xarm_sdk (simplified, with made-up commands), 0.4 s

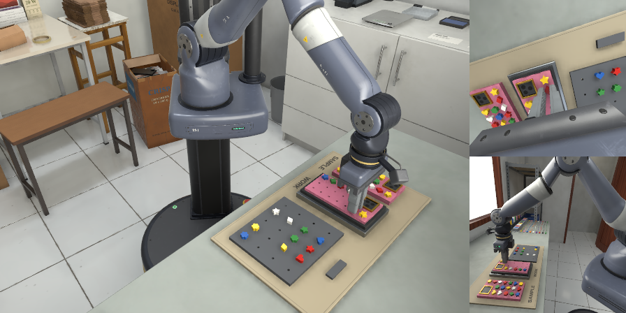R 504 315 874, 1 1 -100, 64 -77 0, 11. Base. Camera 1116 5 1470, -80 6 -59, 8 100 -1
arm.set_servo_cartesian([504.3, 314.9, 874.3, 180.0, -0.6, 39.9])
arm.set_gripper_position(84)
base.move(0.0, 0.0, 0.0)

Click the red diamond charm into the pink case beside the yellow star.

arm.set_servo_cartesian([502.8, 313.7, 860.9, 180.1, -0.3, 39.9])
arm.set_gripper_position(0)
